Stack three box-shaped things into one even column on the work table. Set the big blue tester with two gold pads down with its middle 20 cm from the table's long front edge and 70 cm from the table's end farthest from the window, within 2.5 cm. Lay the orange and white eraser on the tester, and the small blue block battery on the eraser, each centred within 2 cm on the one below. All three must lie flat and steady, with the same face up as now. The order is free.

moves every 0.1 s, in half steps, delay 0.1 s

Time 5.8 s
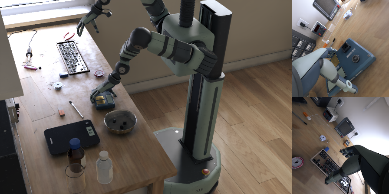C537 R433731702500600500408500461081t513490603i518589604m503590605r489590602e498646681 L457783629500600500596500528081t513520598i518401598m503401600r490401598e503682600

Lt500498501m500505503r500507503
Lt500498501r500502500
Lm500505503r500501500
Lt500498501m500505502
Lt500498502m500501500
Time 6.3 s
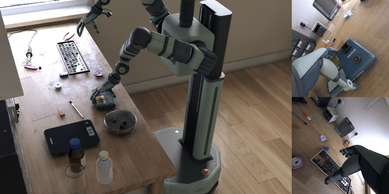C537 R433731702500600500408500461081t513490603i518589604m503590605r489590602e498646681 L457783628500600500596500528081t513516600i518399597m503406603r490406600e503682600

Lt500497502m500499499
Lt500496501i499503501m500503500r500501500
Lt500493502i499504502
L501496498i500505503m500508503
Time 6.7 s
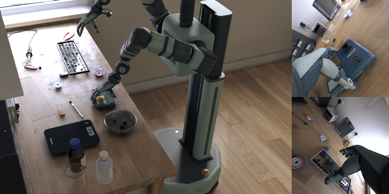C537 R433730702499600500408500461081t513490603i518589604m503590605r489590602e498646681 L458783629500600500596500528081t513516601i518399597m503406603r489405600e503682600

L503478499t500493502i500505503m500508503
L499458502500502500500t500493502
L484444518500514500500t500492502i500503501
L465440535500528500500t499491502i500503501m501508501
